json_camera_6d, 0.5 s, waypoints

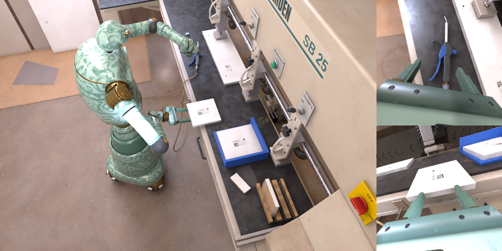R -7 -63 1832, 95 -6 30, 23 79 -57, 72. L 23 -487 2036, 16 1 99, 98 15 -16, 85. Base. Camera 2379, -4 -58 -82
{"right": {"position": [-0.007, -0.063, 1.832], "rotation": [0.209, -0.609, -0.765, 0.228, 0.791, -0.567], "gripper": 0.072}, "left": {"position": [0.023, -0.487, 2.036], "rotation": [0.152, -0.988, -0.018, 0.976, 0.153, -0.156], "gripper": 0.085}, "base": [0.000, 0.000, 0.000]}

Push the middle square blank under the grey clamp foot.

{"right": {"position": [0.102, -0.087, 1.845], "rotation": [0.388, -0.609, -0.692, 0.235, 0.791, -0.564], "gripper": 0.072}, "left": {"position": [0.024, -0.487, 2.036], "rotation": [0.152, -0.988, -0.018, 0.976, 0.153, -0.156], "gripper": 0.085}, "base": [0.000, 0.000, 0.000]}
